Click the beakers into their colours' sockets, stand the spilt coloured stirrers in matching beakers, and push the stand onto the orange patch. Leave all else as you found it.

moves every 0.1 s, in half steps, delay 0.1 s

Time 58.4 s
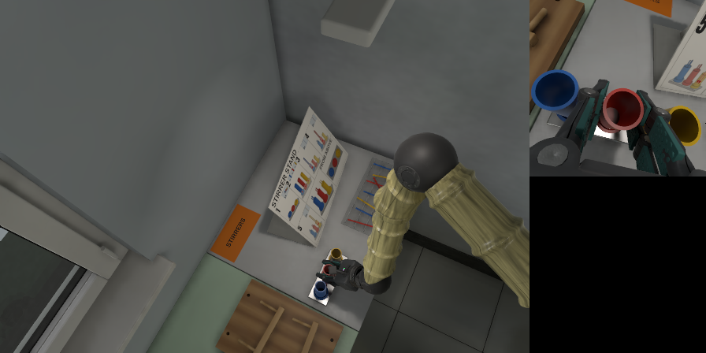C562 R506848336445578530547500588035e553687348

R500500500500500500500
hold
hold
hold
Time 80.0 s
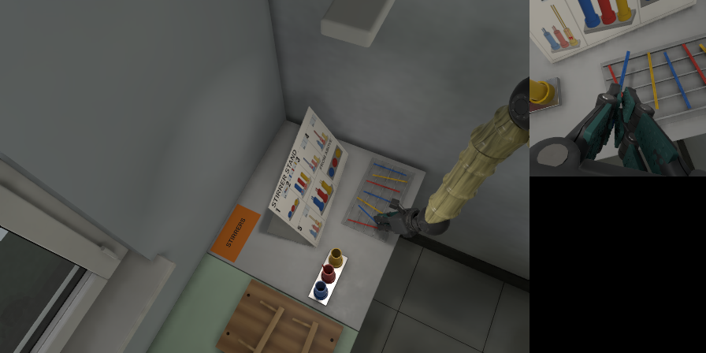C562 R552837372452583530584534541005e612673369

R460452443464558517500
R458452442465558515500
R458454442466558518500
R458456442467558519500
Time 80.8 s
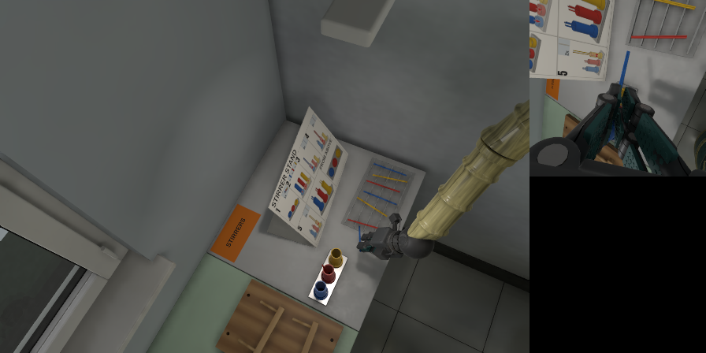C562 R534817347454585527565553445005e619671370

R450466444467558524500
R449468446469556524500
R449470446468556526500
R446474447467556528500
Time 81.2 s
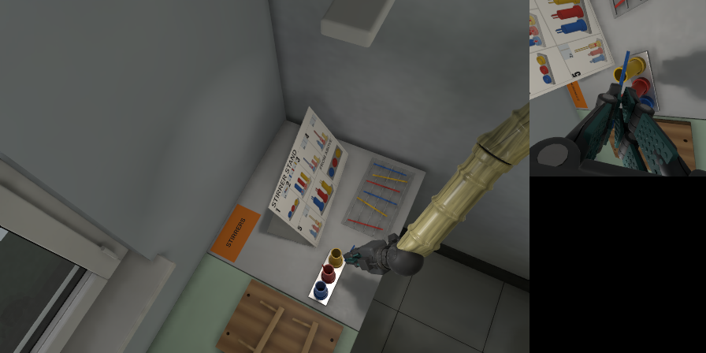C562 R523810336453583528525543413005e620681373

R445480451469554529500
R444486455468554531500
R444492460470552532500
R449502469473546531500
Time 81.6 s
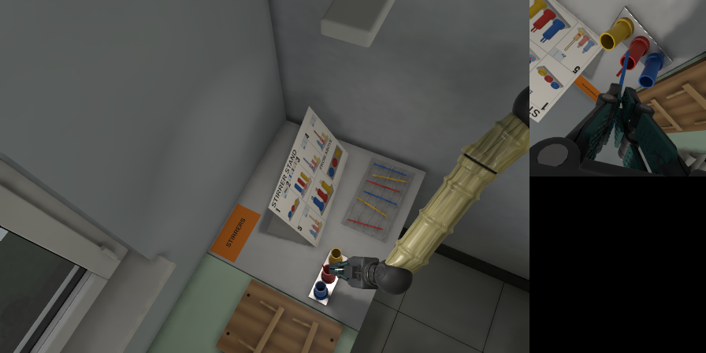C562 R511806326448580530479521405005e614694376

R456508477479536527500
R469510486484524521500
R481508492491514513500
R492504498496506507500
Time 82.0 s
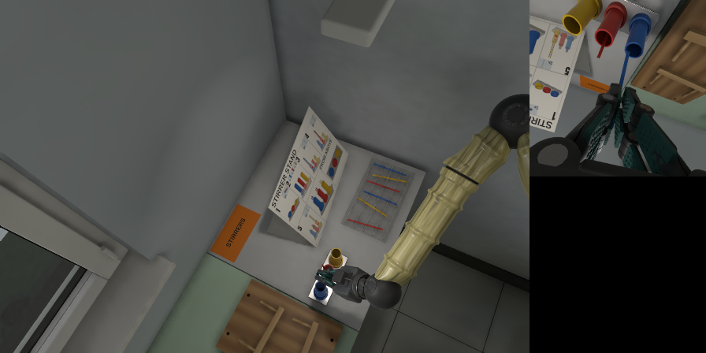C562 R503807321442575532454502411005e609703377

hold
hold
R500500500500500500500
R500502500
R500510500499500497500
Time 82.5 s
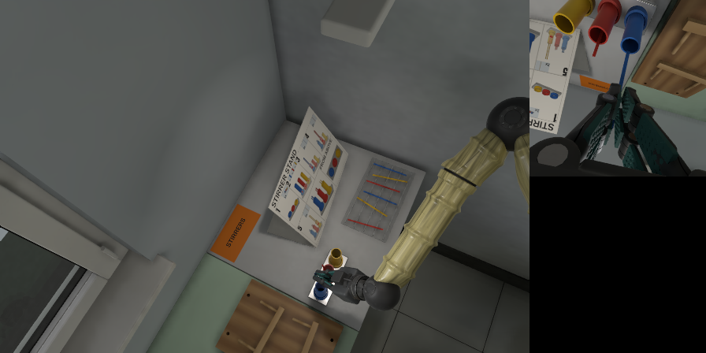C562 R502808321441574532452500412005e609704377

R499520497497500496500
R499536497
R502552496499500497500
R505566498
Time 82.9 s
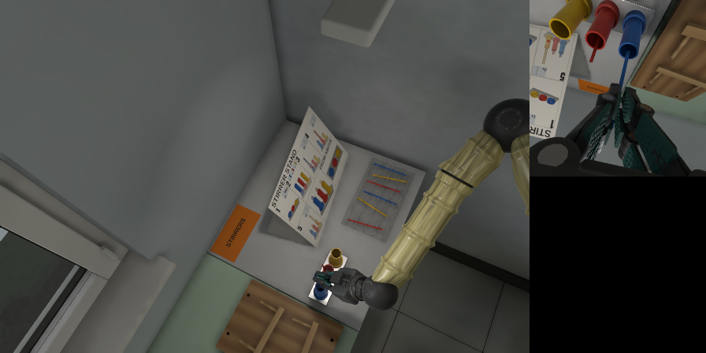C562 R502814321443576531452500412005e606707376

R505572498
R505566498
R504554497
R502538496
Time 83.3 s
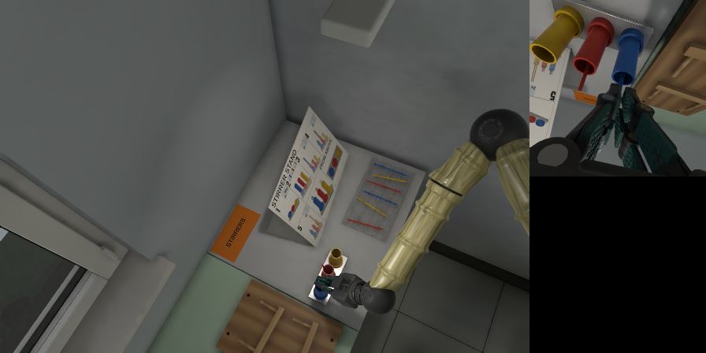C562 R503828321443576531452500412005e602716376

R502524496
R501512498
hold
hold
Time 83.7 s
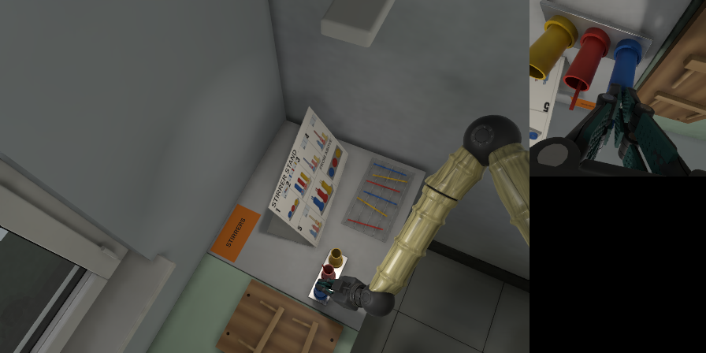C562 R503833321443576531452500412005e601718376

hold
R501498498500500500510
R501500498500500500509
hold
hold
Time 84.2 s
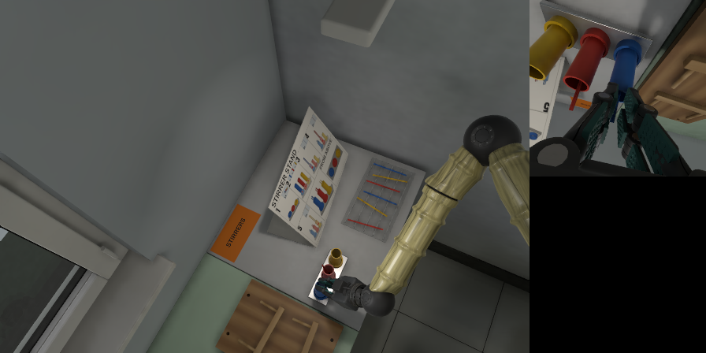C562 R503833321443576531452500412015e601718376

R504494497
R510486494
R522470489
R535452480
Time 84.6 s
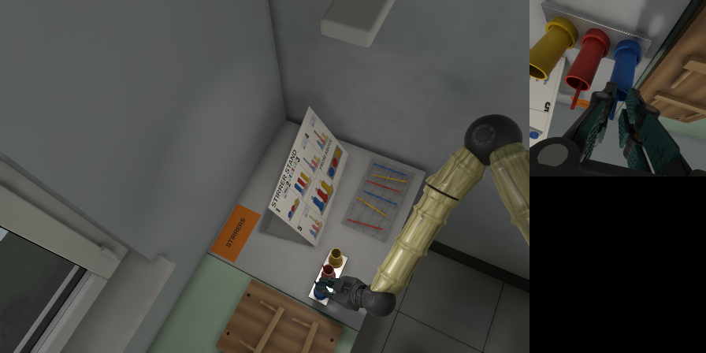C562 R504831320443576531452500412015e602717376

R541452486509488496500
R540468501524470488500
R538484522534456482500
R542496540539450477500
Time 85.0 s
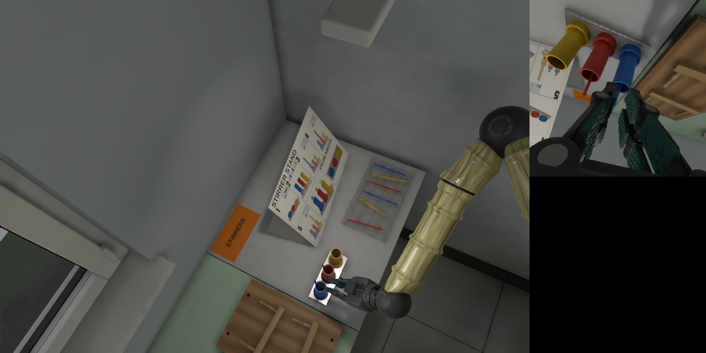C562 R514822319443576531466513407015e610708377

R549502553540446476500
R551506558542446477500
R552510561542446477500
R552514565542448477500
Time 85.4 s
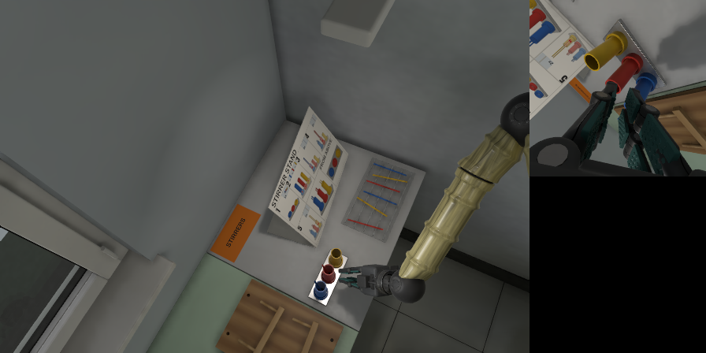C562 R524823330443576531508543410015e619696377

R552514568540448476500e519440490
R554514569540448476500e509438487
R555516572542448477500e498442486
R554518573542448477500
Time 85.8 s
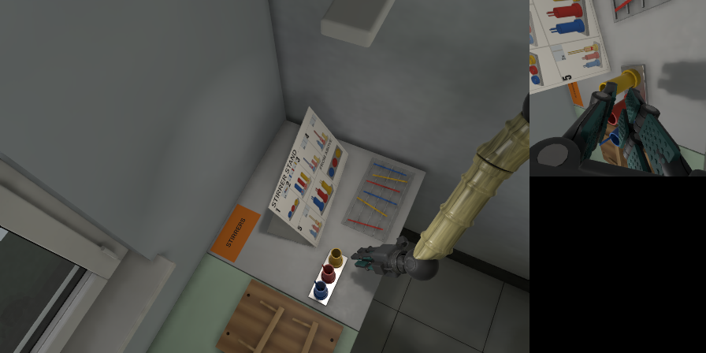C562 R534826343443576531544560433015e622687375

R552520573542446477500
R551520574542446477500
R551520574539448477500
R551522574539448477500
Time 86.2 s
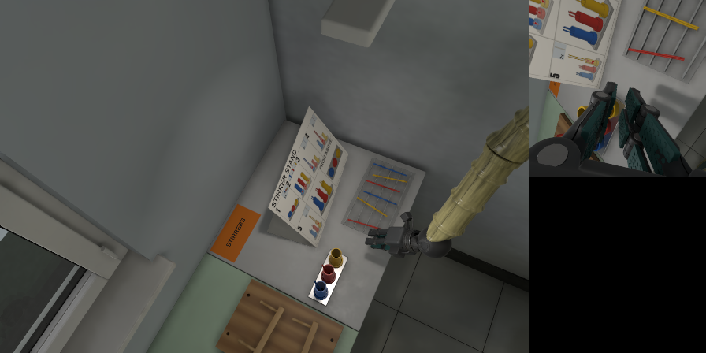C562 R547831361443576531575564483015e621677372

R551524574542448477500
R550524573542448477500
R548526572542448477500
R548526572541448478500
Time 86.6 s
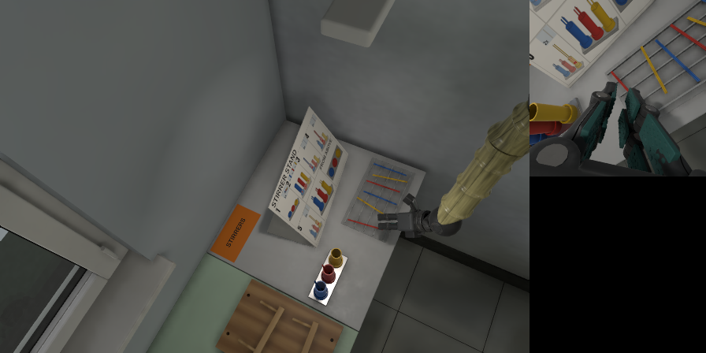C562 R557835375443576531582551526015e617675371

R546526572541446478500
R543528568541446478500
R534528561538452479500e439522495
R528528551533458481500e437524494
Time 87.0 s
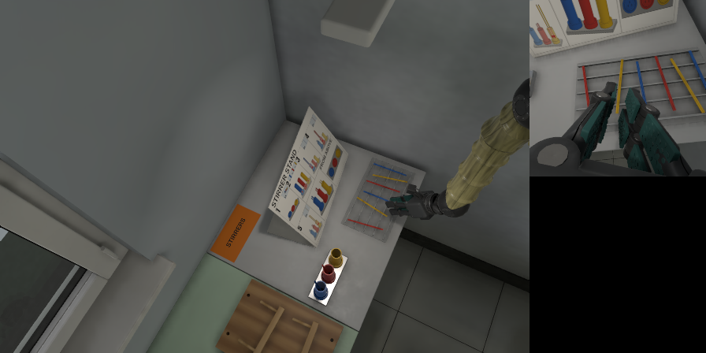C562 R568842392443576530565520573015e607679371

R517520536526466484500
R511514522518478491500
R504508509509490496500
R504502502504496497500
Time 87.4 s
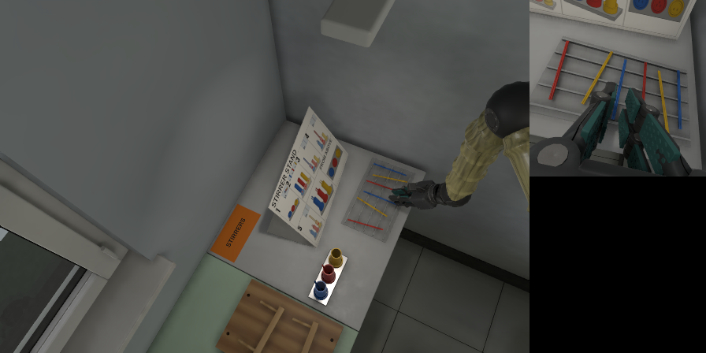C562 R571847400443576530548501588015e599683370

hold
hold
hold
R496504500
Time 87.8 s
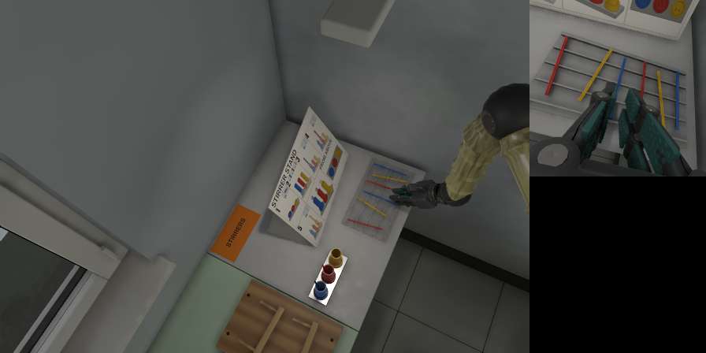C562 R572847400443577530547500588015e599683370

R492512503
R486522506
R480530508
R483534507
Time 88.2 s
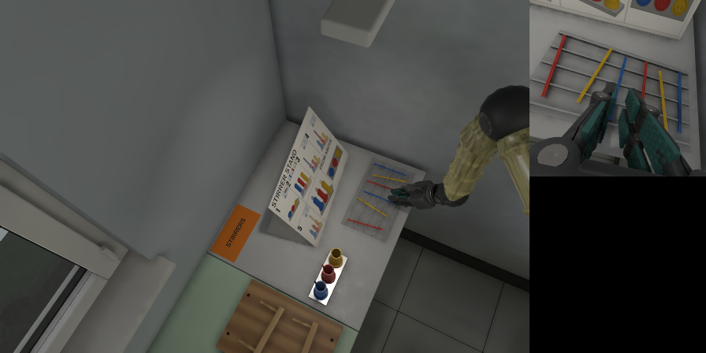C562 R569851401443577530547500588015e597688371

R491532504
R497524501
R498514499
R501508498
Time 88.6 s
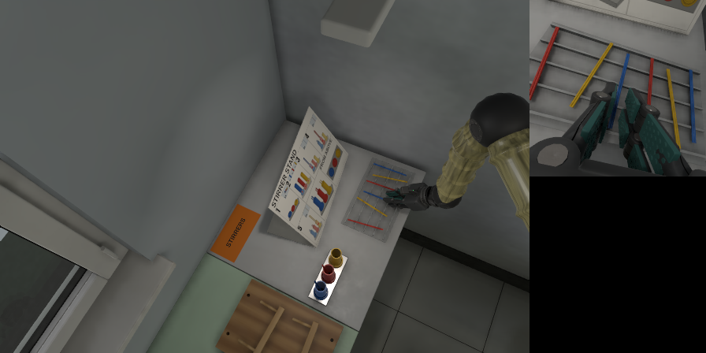C562 R567857402443577530548500588015e596693372

R501502498
hold
hold
R501498498500500500485
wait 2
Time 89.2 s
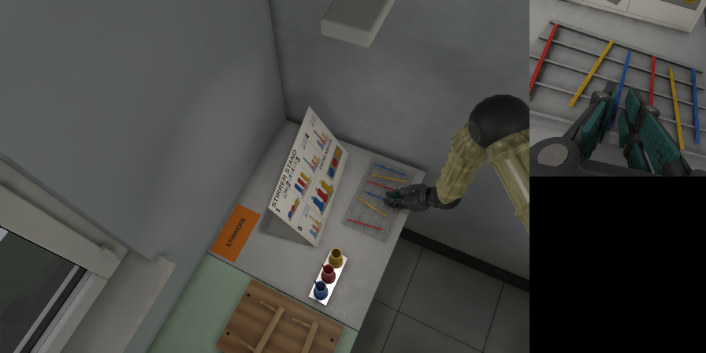C562 R568858402443577530548500588015e596694372

hold
hold
hold
hold
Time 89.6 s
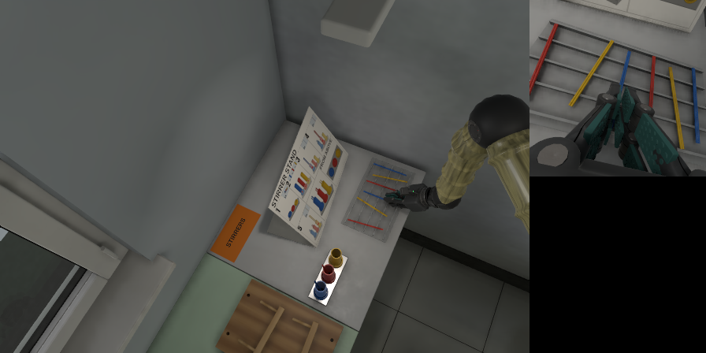C562 R568858402443577530548500588005e596694372

hold
R498496499
R498490499
R501480498
R501470498
R499468497
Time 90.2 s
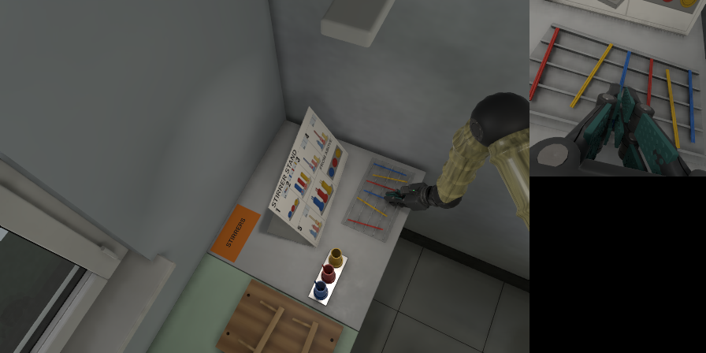C562 R568855402443577530548500588005e596692372

R498476499
R500486500
hold
R498498499
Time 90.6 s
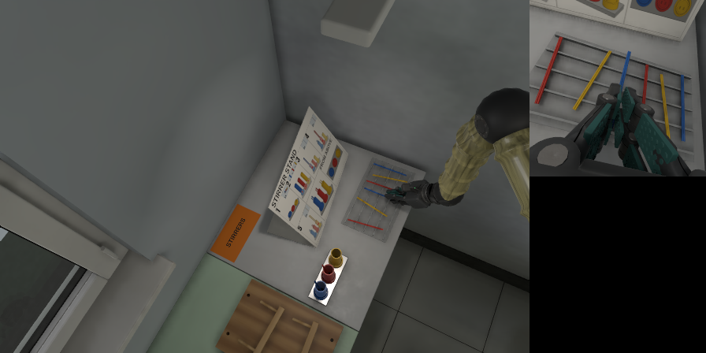C562 R568851402443577530548500588005e597687371

hold
hold
hold
R498494495497506501500
R497488489490514502500
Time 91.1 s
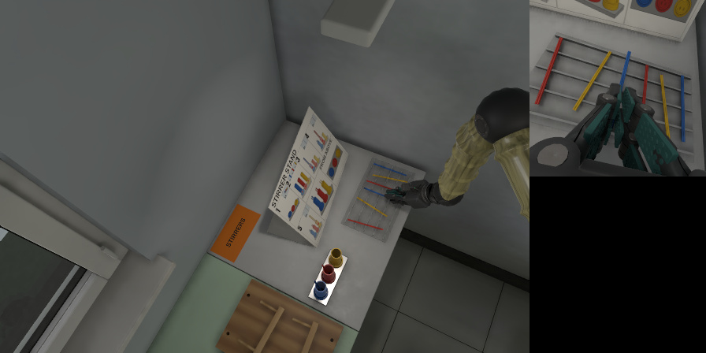C562 R567851402443577530548500588005e597687371

R491476479480524503500
R485464468472534506500
R477454454465544506500
R471450444461552509500
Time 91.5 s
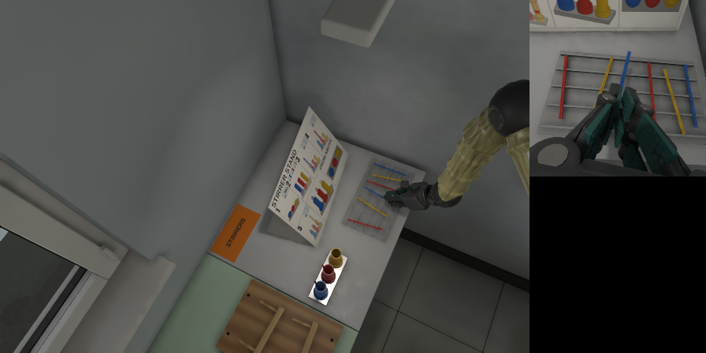C562 R565845397447580529565516575005e601680370

R463448438460558513500
R458450433461558514500
R455450431461558514500
R453450430463558515500
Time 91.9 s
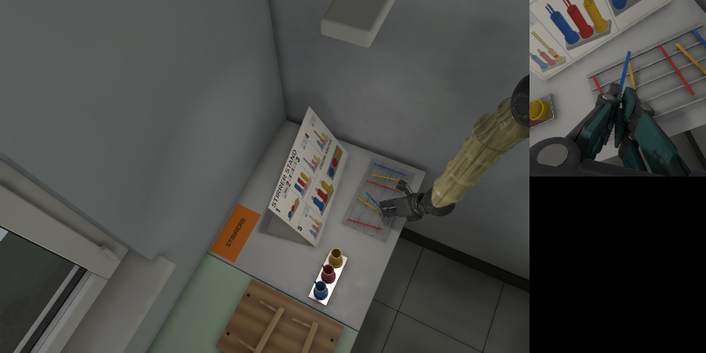C562 R556833381452584527587541527005e607666366

R452452428465558515500
R451454425464558517500
R449456426466558518500
R446456427466560518500
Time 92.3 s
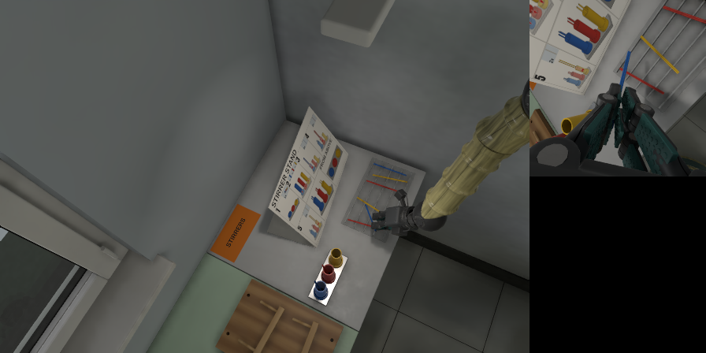C562 R547824368453585526584552483005e608661363

R444458426466560518500
R444460426467558519500e498492495
R444462426468558522500e501502503
R441464426467558524500
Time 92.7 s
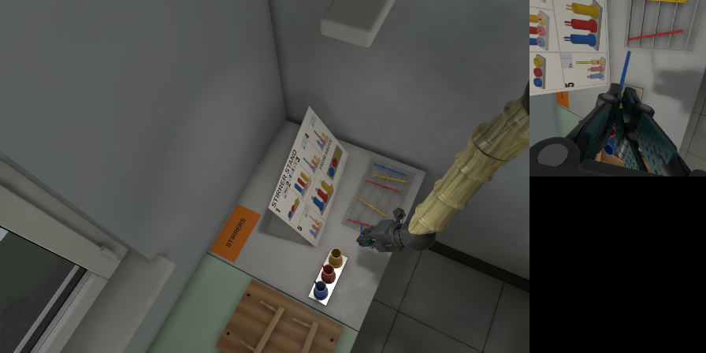C562 R535815352453585526558552437005e606657361

R440468430467558524500
R440472430467558524500
R439476432466558525500
R439480436467556528500
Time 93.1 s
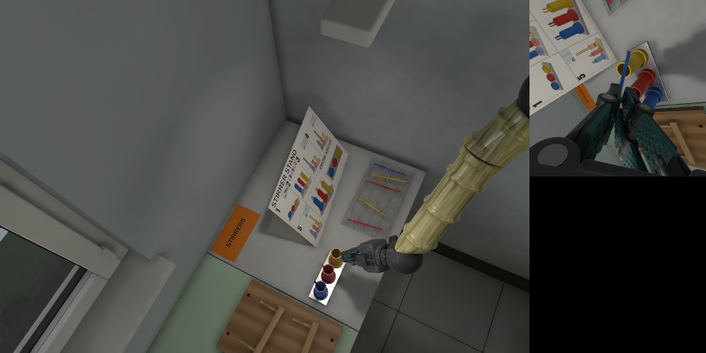C562 R520808335451583528509536407005e606665365

R439486441468554531500e493578530
R438494445470552532500
R442502456473546531500
R450506470476538528500
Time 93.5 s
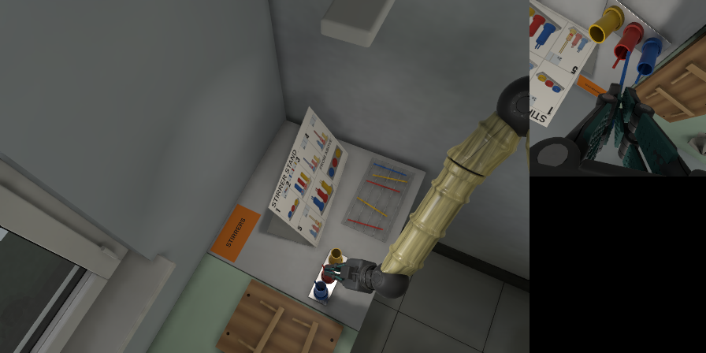C562 R507806324445578530466513407005e602681370

R466508482483526523500
R480508492490516515500
R488506496
hold
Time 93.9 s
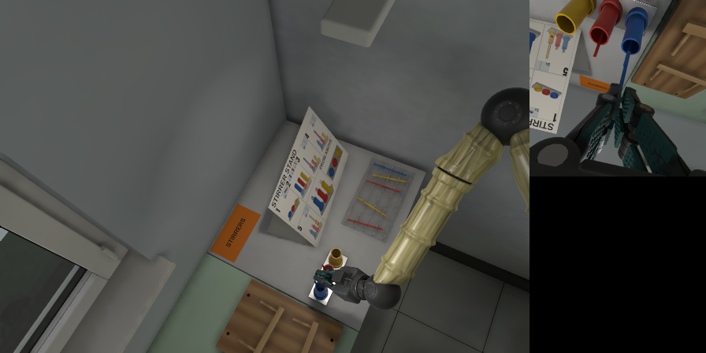C562 R502808321441574532453500412005e601690372

hold
hold
R501508498
R500520496
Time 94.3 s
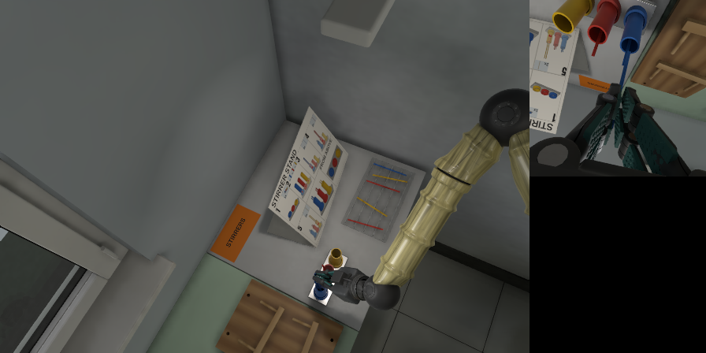C562 R502808321441574532453500412005e600690372

R500538496
R500552496499500497500
R502564496
R504570497500500500500
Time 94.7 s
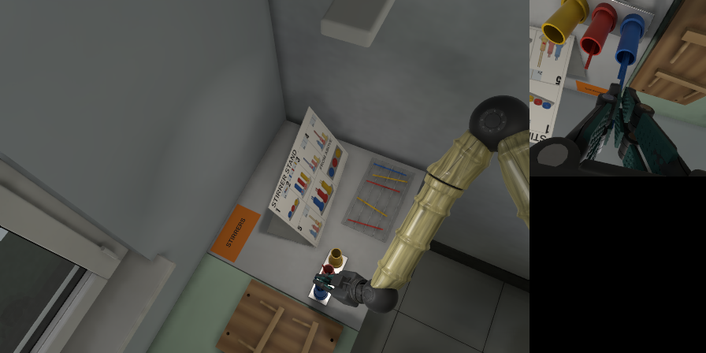C562 R502819320442575532453500412005e595698373

R506566497
R505552498
R504536497
R502524496
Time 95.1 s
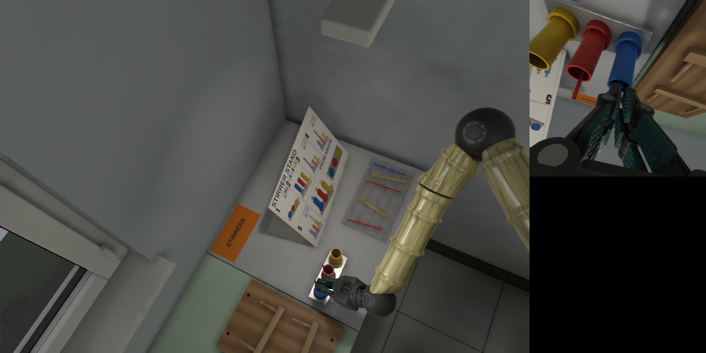C562 R503831320442575532453500412005e592707373

R499510497
R500504500
hold
hold
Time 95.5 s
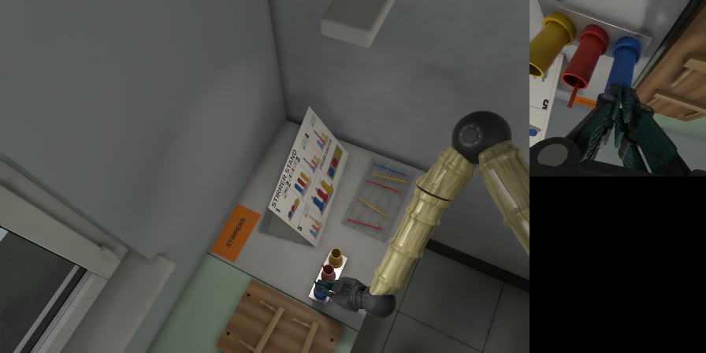C562 R503832320442575532453500412005e592709373

R501498498500500500510
R499498497500500500509
hold
R500500500
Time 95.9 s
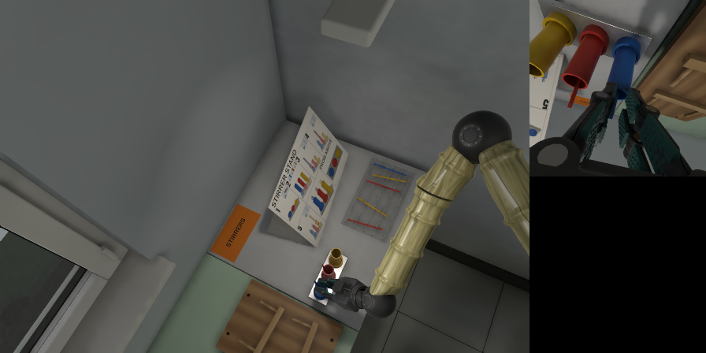C562 R503832320442575531453500412015e592709373

R503498499
R507490495
R514480491
R528462485e519472503
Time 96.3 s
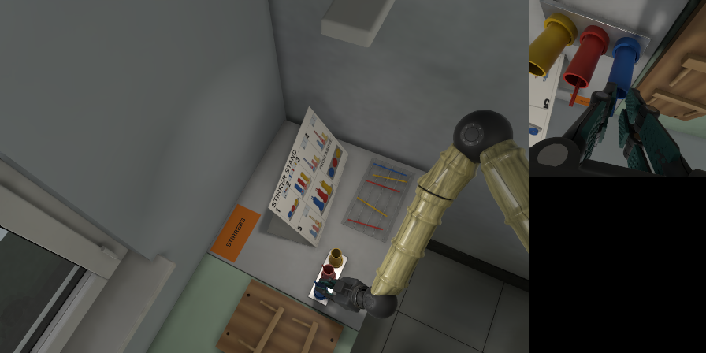C562 R505830319442575532453500412015e593707373

R540450480503498499500
R545458496516480490500
R545476521532462483500
R547492547539452477500
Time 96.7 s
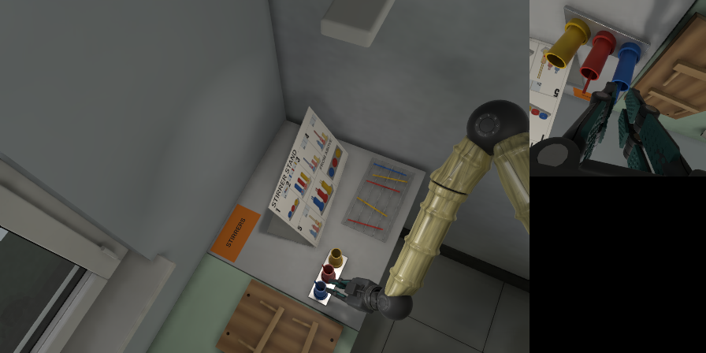C562 R514822319441575532466513407015e598697373

R554502565543450475500
R559506576543448475500e524428488
R562508584543448475500
R562510589543450475500
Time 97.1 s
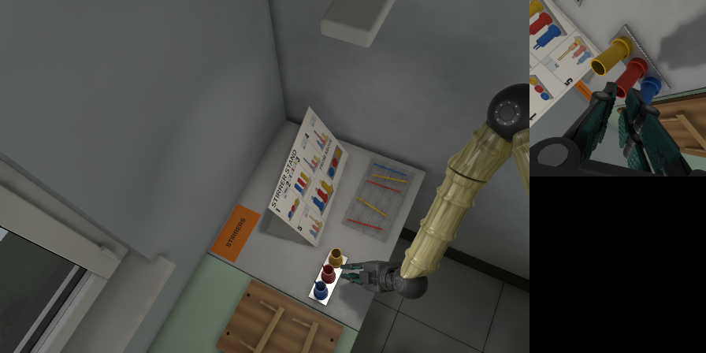C562 R525823332442575532502541409015e603686372

R564512592543450473500
R565516595543448473500e495444479
R563518599543448473500e488452480
R563518599542448472500e485464481
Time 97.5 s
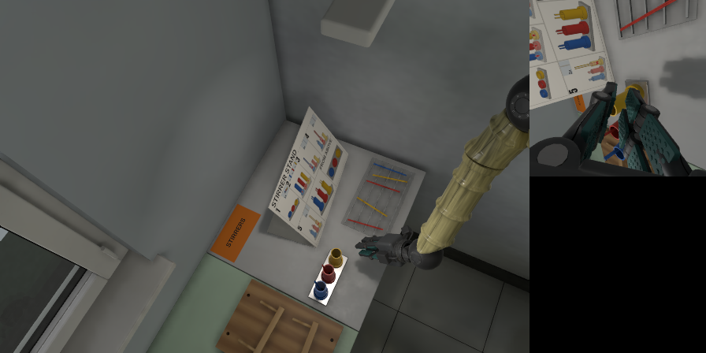C562 R538826352443575533543562434015e607674369

R563518599541450474500e483472484
R563520599541450474500
R563520599541450474500
R563522599541450474500
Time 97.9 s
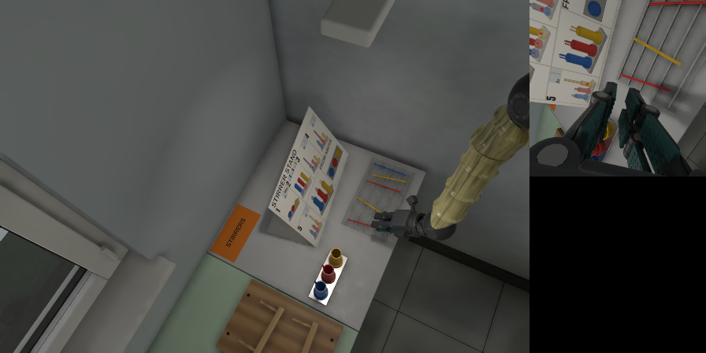C562 R554831376444576534575563483015e605668366

R562522598541450474500
R562522598541450474500e462516498
R560524597539450473500e460524499
R557526598539450473500e461534502
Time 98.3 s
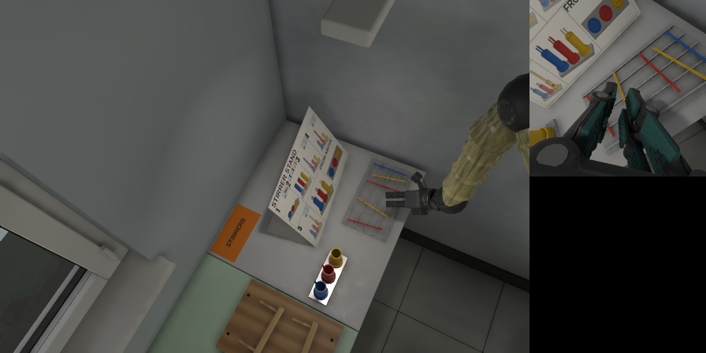C562 R567836397445576535583546531015e599672366

R557528598541448474500e455546504
R555528594541448474500e453554504
R551530588539450473500
R542528576535456476500
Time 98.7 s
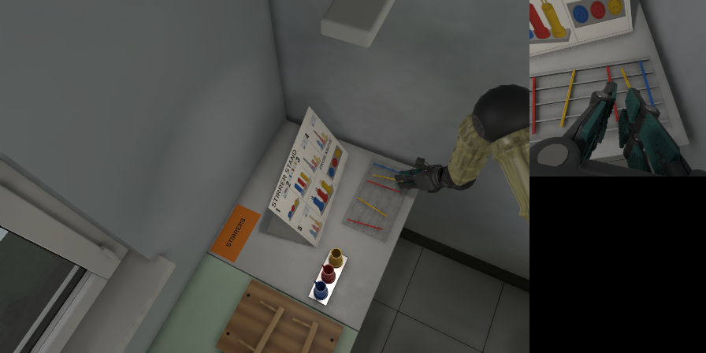C562 R578841416446576536572520567015e593680367

R529524560531462480500
R518516539521474486500
R509510521514486491500
R503504508507494495500
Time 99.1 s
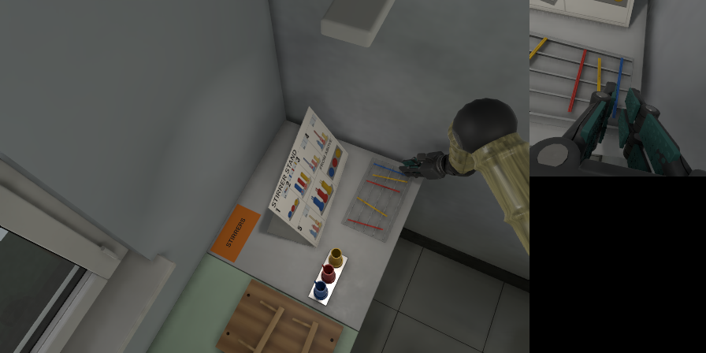C562 R584846427447577536554497584015e586691368

hold
hold
hold
R497502501
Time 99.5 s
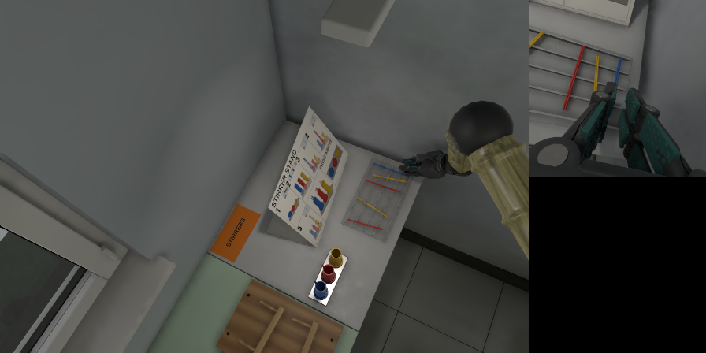C562 R584847428448577537552495585015e585692368

R494510503
R487522507
R482530509
R485534508
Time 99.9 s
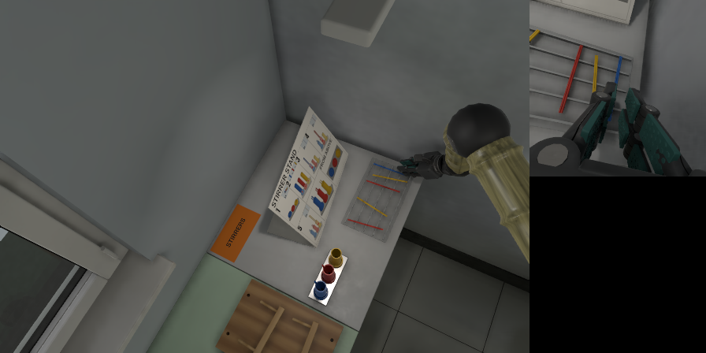C562 R581851429448577537552495585015e584697369

R493532505
R497524501
R500514500502500501500
R499506497
